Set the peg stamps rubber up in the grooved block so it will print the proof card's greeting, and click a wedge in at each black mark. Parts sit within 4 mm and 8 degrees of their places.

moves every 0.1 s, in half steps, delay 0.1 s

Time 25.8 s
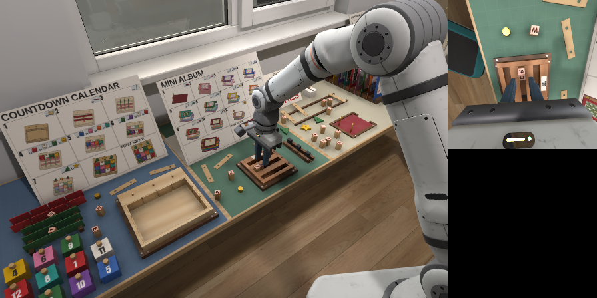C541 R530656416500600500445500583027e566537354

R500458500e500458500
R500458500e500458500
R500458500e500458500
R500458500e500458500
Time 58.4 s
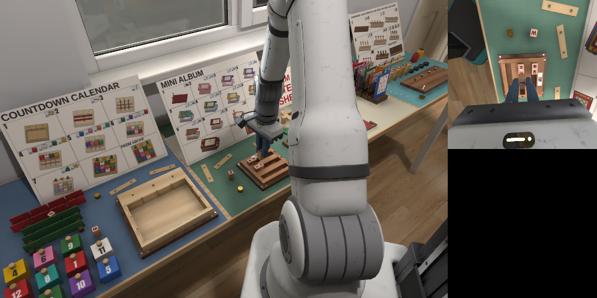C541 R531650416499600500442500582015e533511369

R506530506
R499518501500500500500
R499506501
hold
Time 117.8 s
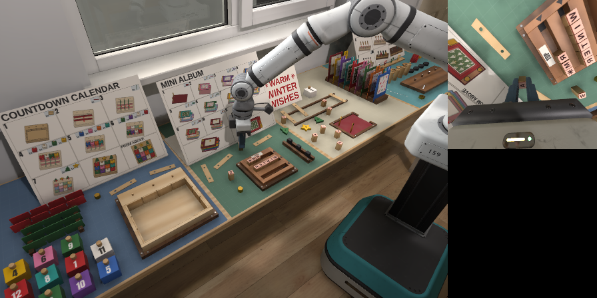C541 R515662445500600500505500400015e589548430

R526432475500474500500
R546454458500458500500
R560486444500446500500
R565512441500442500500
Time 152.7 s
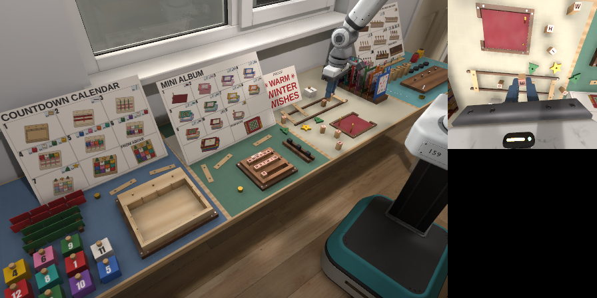C541 R602643492500600501424500434015e638507458

R413498391499562501500
R412500390499564501500
R410500389499566501500
R410502389499566501500
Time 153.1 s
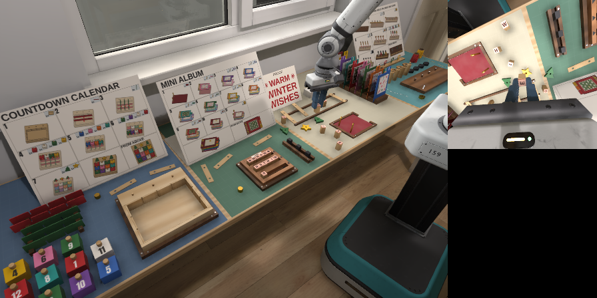C541 R584642469501600501403501476015e629506444

R413506388499564501500
R413510388499564501500
R412518390499566501500
R410526389499566501500
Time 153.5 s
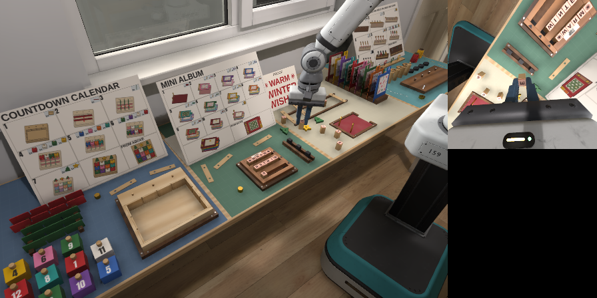C541 R565643445501600501403501525015e619509431

R410534389499564501500
R413538391499564501500
R419538400499560501500
R429534412499552501500
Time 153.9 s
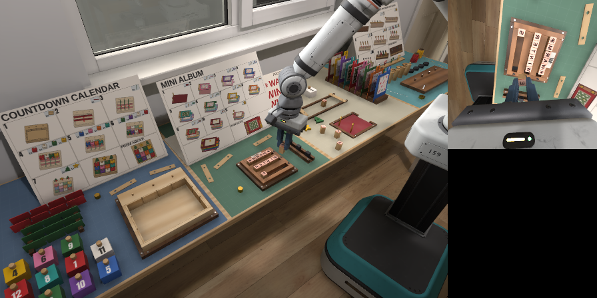C541 R546650421501600501426500567015e606519419

R448526436500536503500
R468516461500522503500
R486506483499512501500
hold
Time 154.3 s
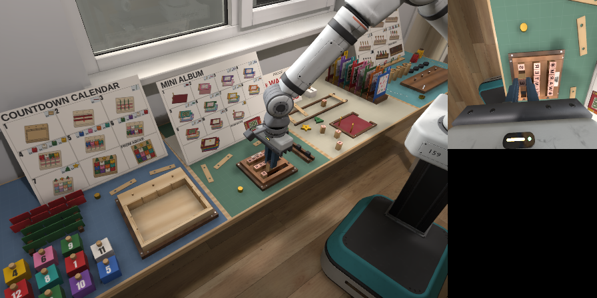C541 R536655409500600501444500583015e599527411

R499500501
hold
R500502500
R500508500
R499514499
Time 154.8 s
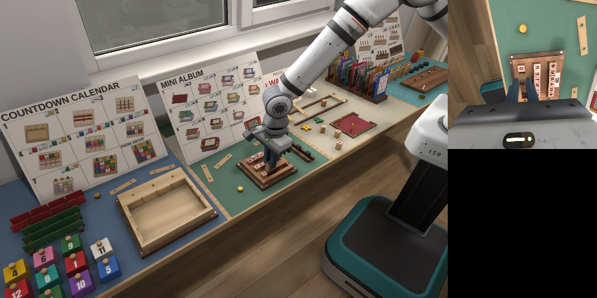C541 R536656409500600500445500583015e598528411

R497520500
R499522499
R500522500
R500520500
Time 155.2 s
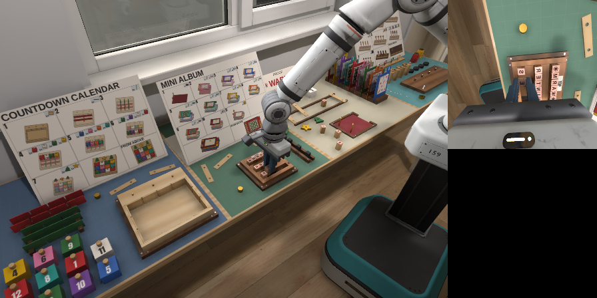C541 R535660409501600500445500583015e597531411

R500518500
R497518500
R497510500
R499506499
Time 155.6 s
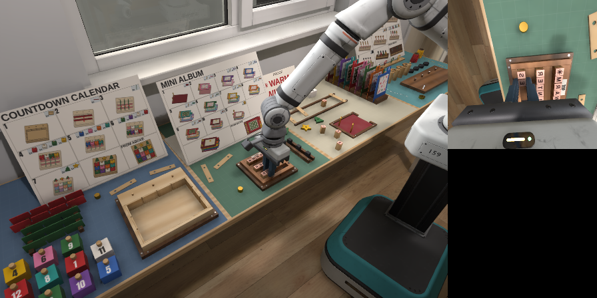C541 R535664409501600500445500583015e595534410

R500502500
hold
hold
R500502500500500500512
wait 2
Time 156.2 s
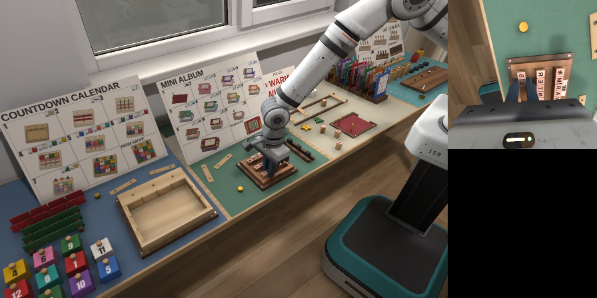C541 R535664409501600500445500583015e594534410

hold
hold
R500498500
hold
hold
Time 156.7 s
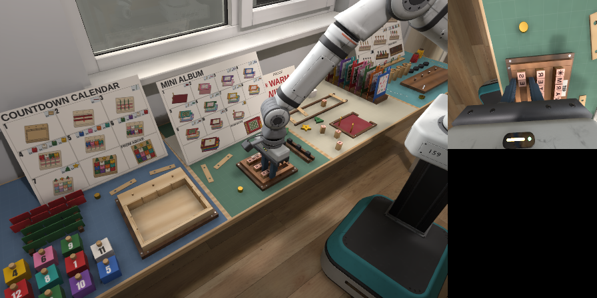C541 R535664409501600500445500583027e594534410

R500484500
R501466501
R513452510
R527448521501500499503
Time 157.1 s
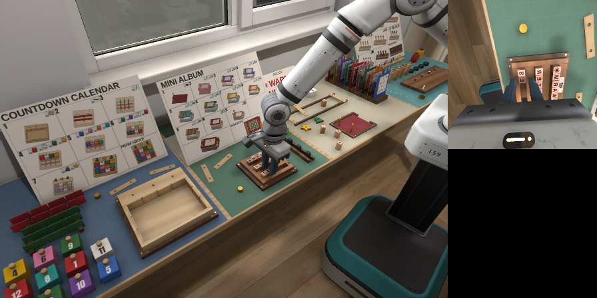C541 R536659409500600500445500583027e596532410

R552464539503500497500
R576486557503500494500
R595498572503502494500
R606498580504502493500
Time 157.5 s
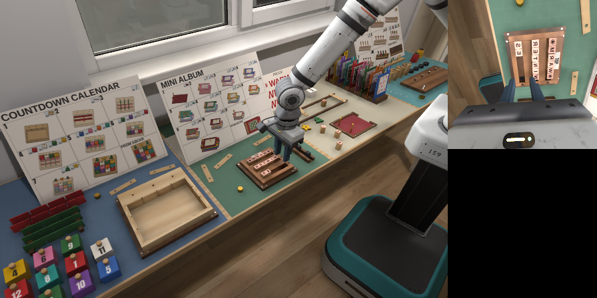C541 R549653419503600502445500584030e603522415

R612498583504502493500
R610500581506502494500
R612502583506502494500
R612504583505502491500
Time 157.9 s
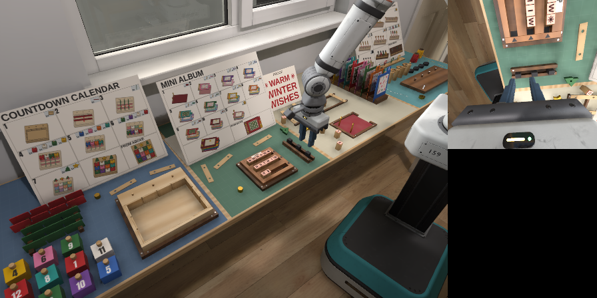C541 R573653436507600505446500584030e612514424

R612510583505502491500
R608514581504502493500
R602516576504502493500
R587514565504502493500
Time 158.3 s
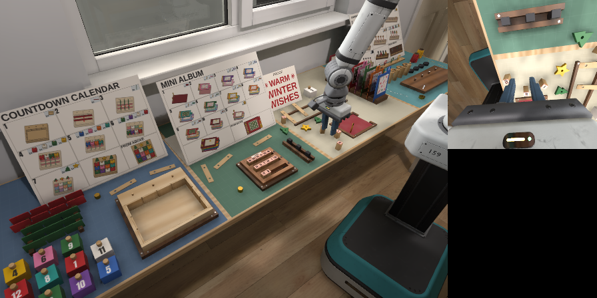C541 R597656454512599507448500585030e619510436

R560510547
R536506529503500497500
R517504514
hold
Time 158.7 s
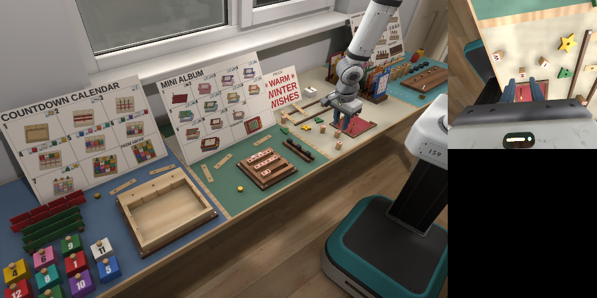C541 R609658462515599508448500585030e623510444

hold
hold
R500510503
R501520501500498500500
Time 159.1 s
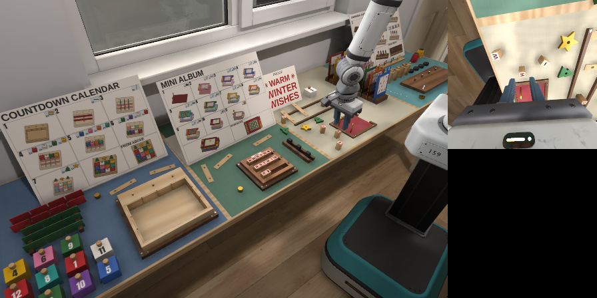C541 R609658463515598509448500585030e623511445

R500526500
R500526500
R500522500
R499516501
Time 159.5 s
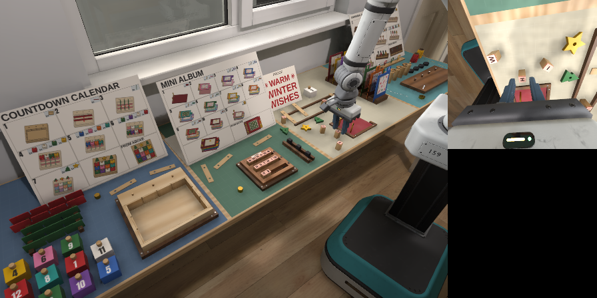C541 R609663463515598509447500585030e619515447

R500510500
R500504500
R500502500
hold
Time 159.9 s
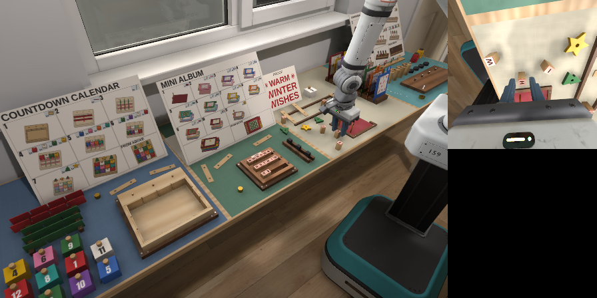C541 R609665463515598509447500585030e617517448

R500500500500500500477
hold
hold
hold
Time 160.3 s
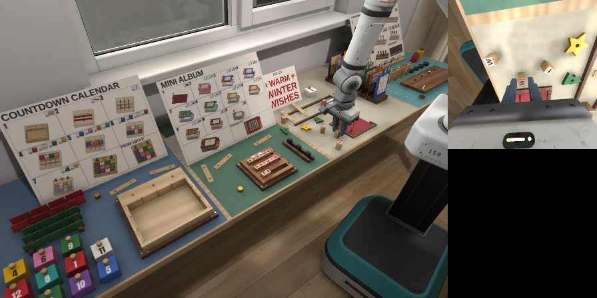C541 R609665463515598509447500585019e617517448

hold
hold
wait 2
R500484500
R499462499
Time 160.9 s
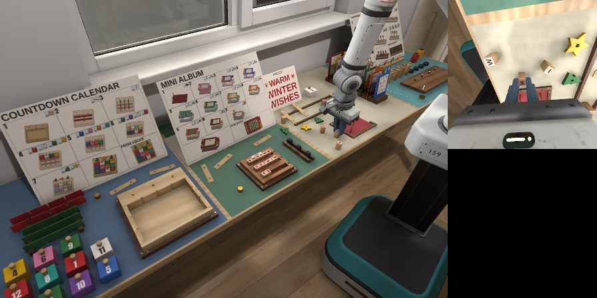C541 R609665463515598509447500585015e617517448

R496436496
R487422490
R464436474
R438460454
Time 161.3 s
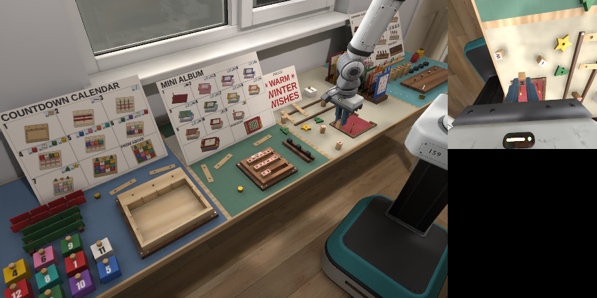C541 R607651461514599509447500585015e626507442

R414482437500498500500
R398494424
R391500417500498500500
R388502417
